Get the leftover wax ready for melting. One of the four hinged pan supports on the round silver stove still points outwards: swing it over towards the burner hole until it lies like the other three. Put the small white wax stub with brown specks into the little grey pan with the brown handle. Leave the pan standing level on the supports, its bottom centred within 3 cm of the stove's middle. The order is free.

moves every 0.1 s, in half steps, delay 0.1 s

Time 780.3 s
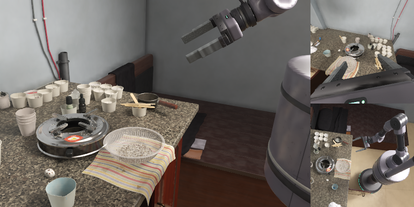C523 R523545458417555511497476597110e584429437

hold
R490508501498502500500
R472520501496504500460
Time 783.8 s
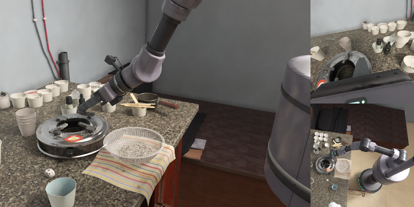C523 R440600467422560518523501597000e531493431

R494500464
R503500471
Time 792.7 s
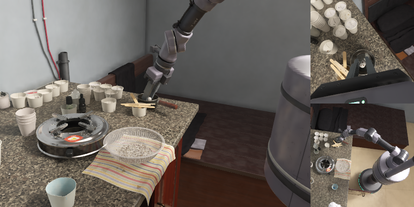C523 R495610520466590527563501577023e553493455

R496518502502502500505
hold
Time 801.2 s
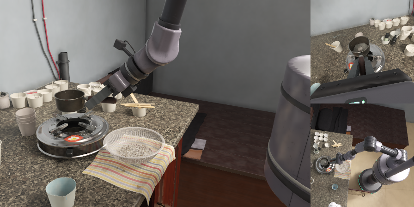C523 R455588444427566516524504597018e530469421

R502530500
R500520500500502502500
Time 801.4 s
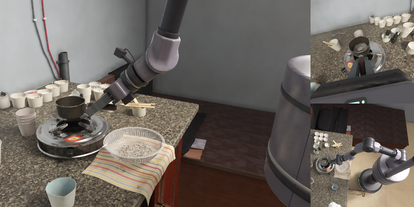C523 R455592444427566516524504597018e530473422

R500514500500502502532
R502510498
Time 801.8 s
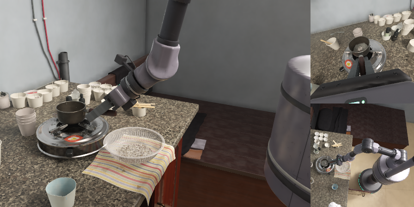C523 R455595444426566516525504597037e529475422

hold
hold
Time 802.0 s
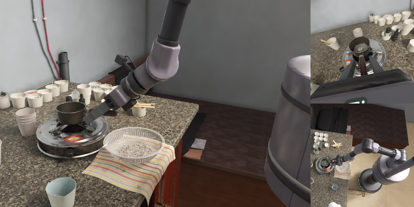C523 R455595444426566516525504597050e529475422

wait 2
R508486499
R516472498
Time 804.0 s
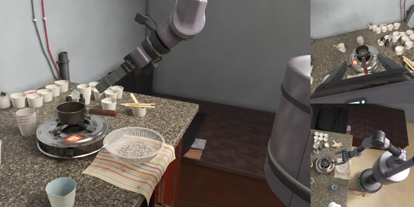C523 R469567442426566516525504597110e542447419

hold
hold
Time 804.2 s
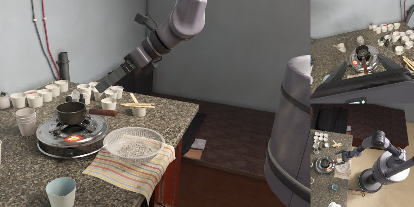C523 R468567442426566516525504597110e542447419

done
